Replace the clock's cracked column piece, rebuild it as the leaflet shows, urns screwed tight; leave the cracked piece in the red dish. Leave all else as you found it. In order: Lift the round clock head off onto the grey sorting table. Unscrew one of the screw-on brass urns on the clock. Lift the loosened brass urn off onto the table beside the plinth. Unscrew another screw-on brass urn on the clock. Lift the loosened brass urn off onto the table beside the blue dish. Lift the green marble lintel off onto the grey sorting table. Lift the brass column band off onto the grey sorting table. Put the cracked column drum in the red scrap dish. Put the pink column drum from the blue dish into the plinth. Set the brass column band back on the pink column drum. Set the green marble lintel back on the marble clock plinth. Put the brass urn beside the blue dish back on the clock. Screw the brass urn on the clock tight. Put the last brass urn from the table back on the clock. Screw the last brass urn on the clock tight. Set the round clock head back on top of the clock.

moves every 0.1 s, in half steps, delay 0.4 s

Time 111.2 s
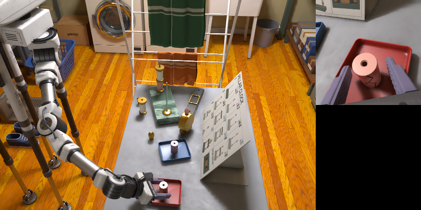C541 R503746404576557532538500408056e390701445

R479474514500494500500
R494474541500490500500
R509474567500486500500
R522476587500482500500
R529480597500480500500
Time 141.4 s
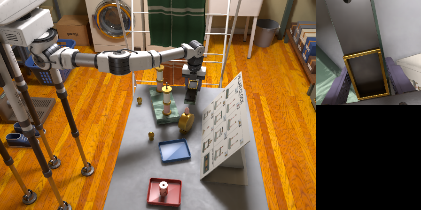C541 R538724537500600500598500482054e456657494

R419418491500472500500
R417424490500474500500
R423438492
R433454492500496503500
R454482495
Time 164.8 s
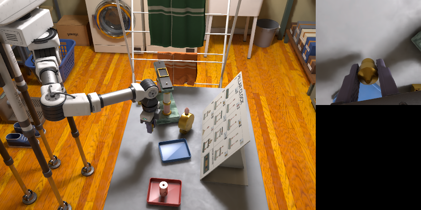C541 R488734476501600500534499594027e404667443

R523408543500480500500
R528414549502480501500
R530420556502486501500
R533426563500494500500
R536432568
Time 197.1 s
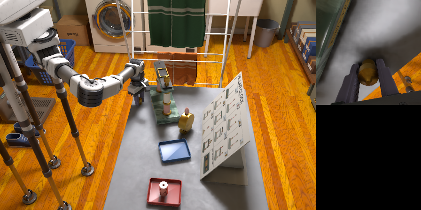C541 R470752540500600500437500423027e433670460

R500474500e497494498
R500486500
hold
hold
hold
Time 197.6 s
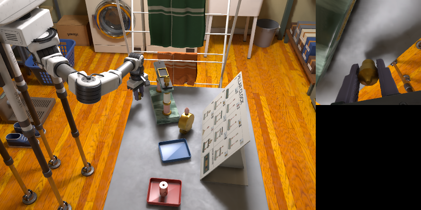C541 R470743540500600500437500423027e432666460

R500486500
R500466500
R503436502500498500500
R505412504500494500500
R512396507500482500500
R518392509500472500500
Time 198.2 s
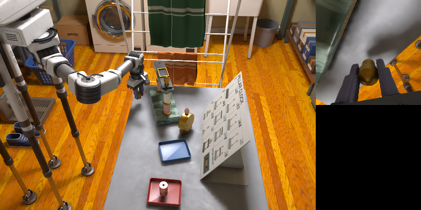C541 R470740540500600500437500423027e432664459

R527394513500466500500
R534396518500464500500
R543400523499464502500e529470537
R552406527499466502500
R561414532500466500500
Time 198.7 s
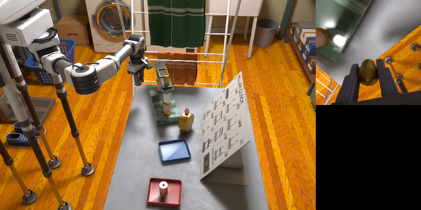C541 R474715542500600500449500414027e432651462

R566422535501466498500
R565440534500470500500
R558464529500474500500
R540492520500482500500
R521514509501490498500
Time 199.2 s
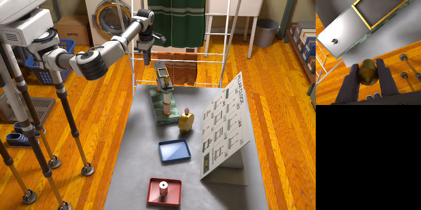C541 R488690549500600500480500402027e441643474

R509522502500496497500
R503520500500490500500
R499512502500456500500
R500506500500416500500
R500500500501398498500e501506498
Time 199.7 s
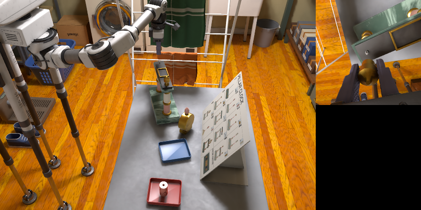C541 R499685554500600500498500400027e447644482

R500498500500394500500e497496498
R500498500498392499500
R500500500500392500500
R500500500500394500500e497494498
R500500500500394500500
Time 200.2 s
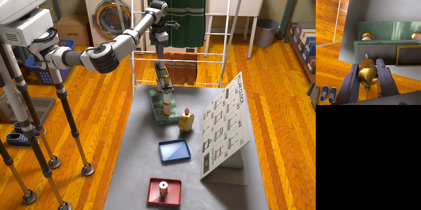C541 R499688554500600500556500417027e447646481

R500498500500392500500
R500500500500392500500e501508498
R500500500500394500500e494486498
R500498500500394500500
R500498500500392500500
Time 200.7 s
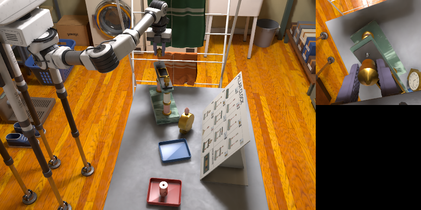C541 R499688554500600500600500502027e448647481

R500500500500392500500e497496498
R500502500500392500500e496486499
R498498499500394500500
R500498500500394500500
R500500500500400500500e499494502
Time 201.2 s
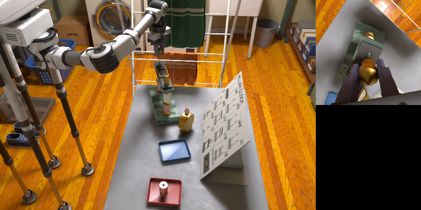C541 R499688554500600500553500585027e447647481

R500500500500436500500
hold
R500498500501496498500e497494498
hold
R500500500
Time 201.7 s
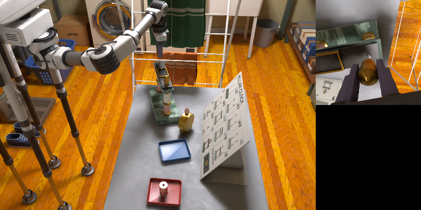C541 R499688554499600500463500593027e447646481

R500502500
R499510502
R499518502
R499528502497500500500
R497532500
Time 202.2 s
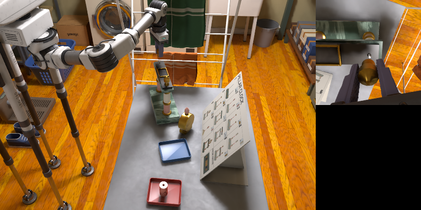C541 R499688554500600501459499591027e447645481

R498528503
R500522500
R500516500
R500512500
R498510499
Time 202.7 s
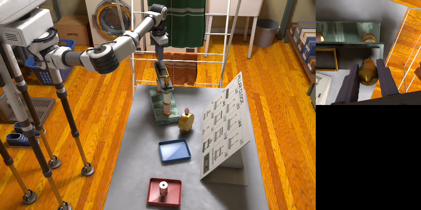C541 R498694555500600499459501591027e448648481

hold
hold
hold
R497498498500544500500
R497498498500588500500
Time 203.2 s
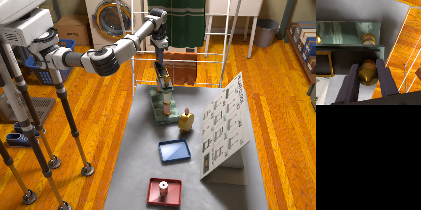C541 R499698555500600500459500591027e448650481

R497498498500606500500
R497496498500608500500
R497496498500608500500
R497496500500608500500
R497496500500608500500
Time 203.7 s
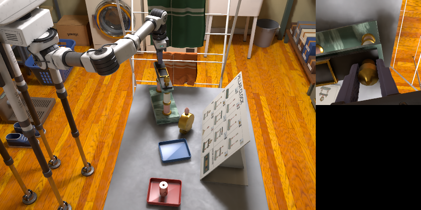C541 R499698555500600500498500600027e447647481

R497496500501608498500
R497496500500608500500
R497496500500608500500e496492499
R497496500501608498500
R497496500500608500500e494486501
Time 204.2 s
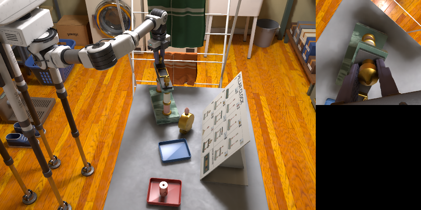C541 R499698555500600500583500556027e446641481

R497496500500608500500e501504498
R497496500500608500500
R498496499500608500500e496488502
R498496499500606500500e501504498
R498496499500606500500e502510497
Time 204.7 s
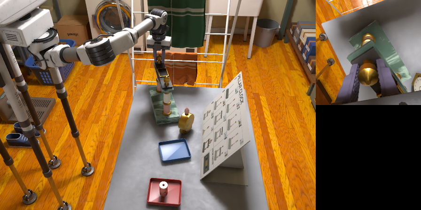C541 R498698555500600500592500461027e445639481

R498496499500608500500
R498496499500608500500e500500500
R498496499500608500500e500502500
R498496499500608500500e499496502
R498496499500606500500e501504498
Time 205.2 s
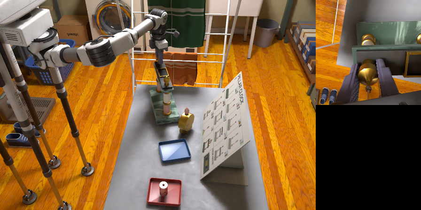C541 R498698555500600500518500402027e445639482

R498496499500606500500
R498496499500608500500e499494502
R498496499500608500500e501506498
R498496499500608500500
R498496499500606500500e495484504
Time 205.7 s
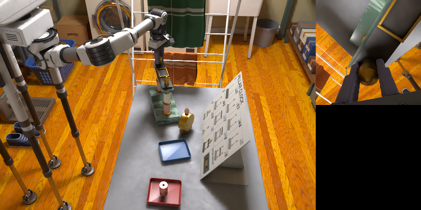C541 R498698555500600500428500431027e445639481

R498496499500600500510
R498496499500564500500
hold
hold
hold
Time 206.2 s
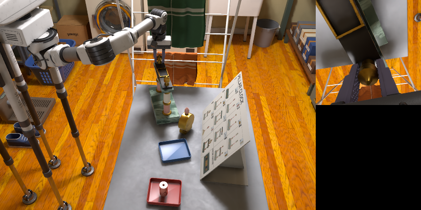C541 R499698555500600500403500522027e444637482

R500500500500500500500
hold
hold
R500500500500454500500
R500500500500408500500
R500502500500390500500
